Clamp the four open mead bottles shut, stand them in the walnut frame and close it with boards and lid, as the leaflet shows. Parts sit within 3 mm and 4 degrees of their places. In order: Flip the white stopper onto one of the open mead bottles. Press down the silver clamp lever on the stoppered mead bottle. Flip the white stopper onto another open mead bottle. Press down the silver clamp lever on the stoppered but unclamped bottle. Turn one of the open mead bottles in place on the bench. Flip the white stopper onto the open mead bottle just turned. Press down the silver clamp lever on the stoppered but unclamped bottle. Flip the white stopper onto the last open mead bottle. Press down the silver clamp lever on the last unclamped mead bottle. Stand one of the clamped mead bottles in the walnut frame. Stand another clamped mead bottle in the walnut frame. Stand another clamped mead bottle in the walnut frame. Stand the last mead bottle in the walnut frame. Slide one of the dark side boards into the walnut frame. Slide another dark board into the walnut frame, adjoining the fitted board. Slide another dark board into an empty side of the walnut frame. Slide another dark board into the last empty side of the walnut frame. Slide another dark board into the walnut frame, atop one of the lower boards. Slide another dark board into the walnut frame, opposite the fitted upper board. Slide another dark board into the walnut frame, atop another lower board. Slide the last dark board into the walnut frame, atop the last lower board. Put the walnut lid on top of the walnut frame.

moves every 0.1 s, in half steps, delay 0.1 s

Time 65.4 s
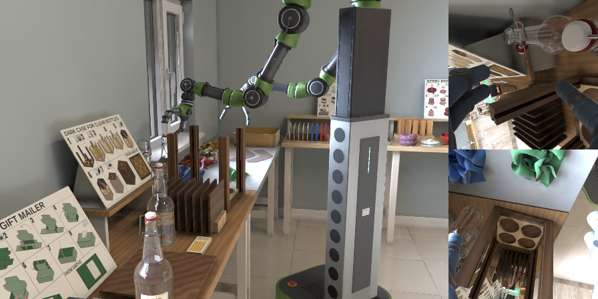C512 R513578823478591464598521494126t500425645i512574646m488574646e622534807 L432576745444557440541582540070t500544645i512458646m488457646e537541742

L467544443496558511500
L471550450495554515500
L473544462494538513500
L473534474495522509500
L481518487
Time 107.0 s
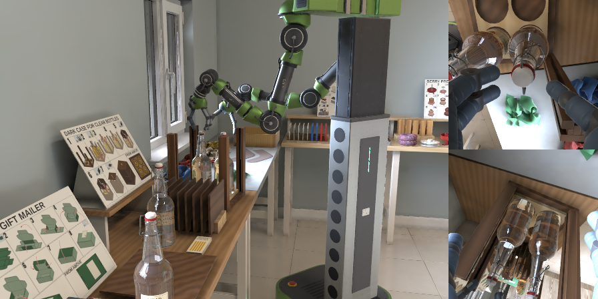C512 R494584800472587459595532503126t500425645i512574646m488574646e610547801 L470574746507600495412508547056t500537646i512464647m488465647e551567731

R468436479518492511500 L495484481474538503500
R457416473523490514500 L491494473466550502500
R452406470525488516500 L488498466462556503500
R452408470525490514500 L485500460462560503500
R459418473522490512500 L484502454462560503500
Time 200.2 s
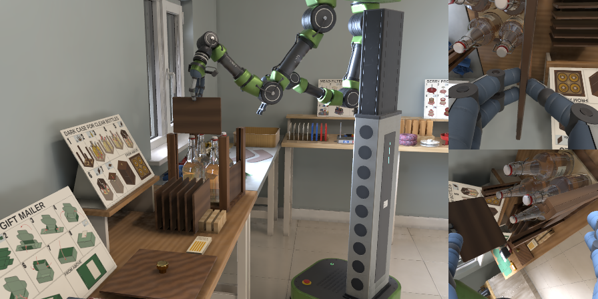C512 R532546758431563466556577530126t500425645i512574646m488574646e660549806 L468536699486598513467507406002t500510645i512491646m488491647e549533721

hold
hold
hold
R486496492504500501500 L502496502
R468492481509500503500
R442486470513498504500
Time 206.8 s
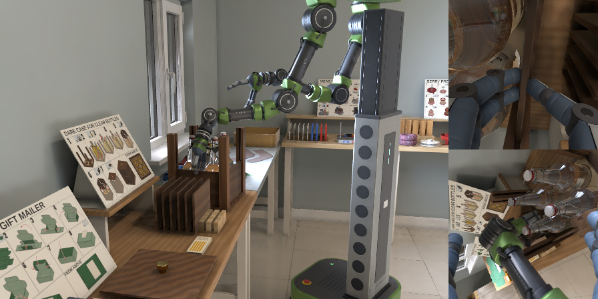C512 R515543750429565473553575539126t500425645i512574646m488574646e643543799 L468616699486598513466507406004t500511645i512490646m488490647e566543724

Lt500503500i500496500m500496500
Lt500505500i500495500m500495500
Lt500503500
Li500498500
hold
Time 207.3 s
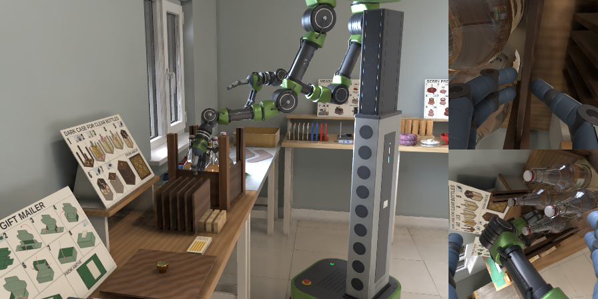C512 R515543750429565473553575539126t500425645i512574646m488574646e643543799 L468616699486598513466507406016t500517645i512484646m488484647e566543724

hold
hold
L502494500
L504478499
L504456499
L504426501
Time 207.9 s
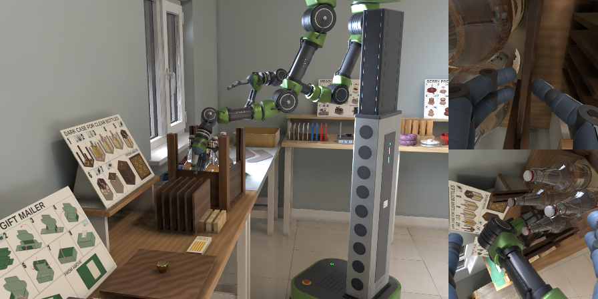C512 R515543750429565473553575539126t500425645i512574646m488574646e643543799 L468613699486598513466507406016t500517645i512484646m488484647e567543724

L502400502
L502378502
L504372499502498500500
L503398495507482503500
L505436491513462506500
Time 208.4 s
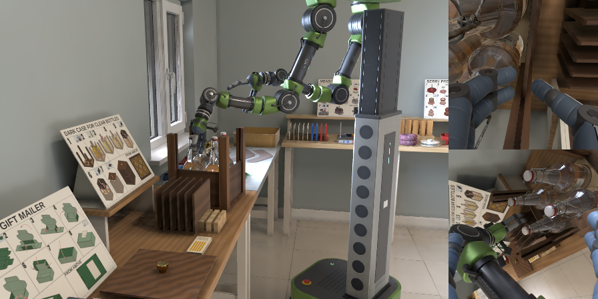C512 R515543750429565473553575539126t500425645i512574646m488574646e643543799 L468589699485598513469508405016t500517645i512484646m488484647e567543724

L505472485519446507500
L504488479521438506500
L504496475524436508500
L503498473524434508500
L505500471524434508500
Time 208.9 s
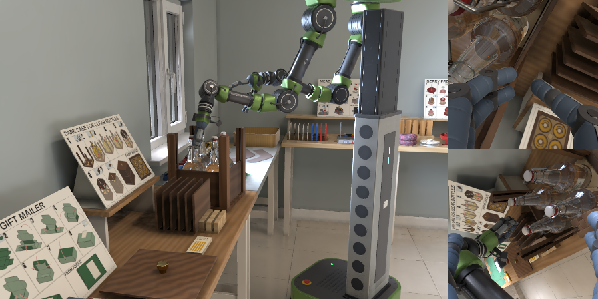C512 R515543750429565473553575539126t500425645i512574646m488574646e643543799 L468586695471594519512523404016t500517645i512484646m488484647e566543721

L505500471522434508500
L505502471522434508500
L505502469521432506500
L504502467523432506500
L504504467523434506500
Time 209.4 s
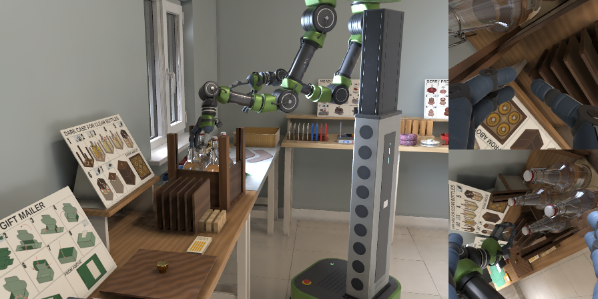C512 R515543750429565473553575539126t500425645i512574646m488574646e643543799 L468587688456589516556540427016t500517645i512484646m488484647e565542718

L504504467522434508500
L504504467522434508500
L504506467521434506500
L504506465523434506500
L504506465523434506500
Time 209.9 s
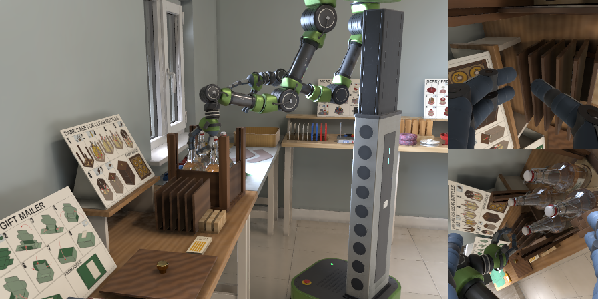C512 R515543750429565473553575539126t500425645i512574646m488574646e643543799 L468588681446584505580553471016t500517645i512484646m488484647e565541715

L504506465523434506500
L506506466523434506500
L506506466523432506500
L507508468521432506500
L507508468521432506500
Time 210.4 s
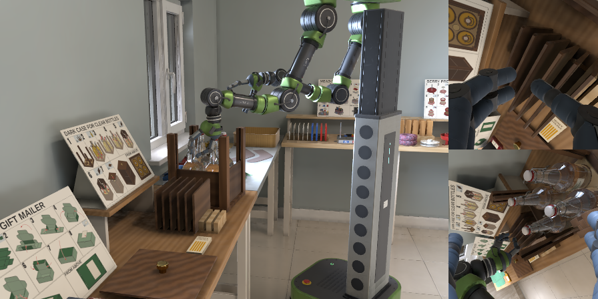C512 R515543750429565473553575539126t500425645i512574646m488574646e643543799 L469590672443582491578558523016t500517645i512484646m488484647e565540712

L507508470521434506500
L507510470521434506500
L507510472521434506500
L508510474522432508500
L508510474522432508500
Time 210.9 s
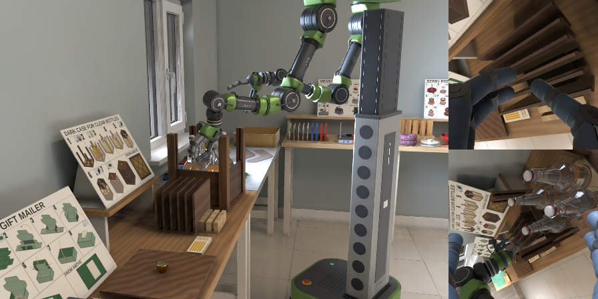C512 R515543750429565473553575539126t500425645i512574646m488574646e643543799 L469593666448582476552553567016t500517645i512484646m488484647e566540710

L510512476521432506500
L510512476521434506500
L510512478521434506500
L508512478521434506500
L508512478521434506500
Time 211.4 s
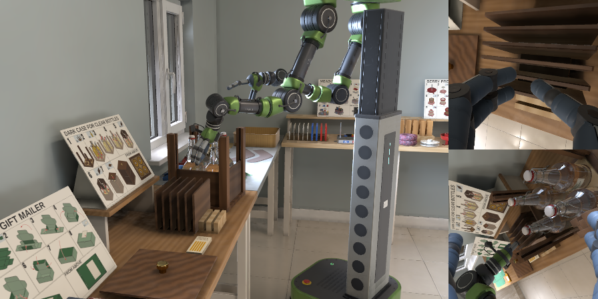C512 R515543750429565473553575539126t500425645i512574646m488574646e643543799 L471596660460585465507541591016t500517645i512484646m488484647e567541709

L508512478523434504500
L508510478523432504500
L508510478523432504500
L508512478521434506500
L508512478521434506500
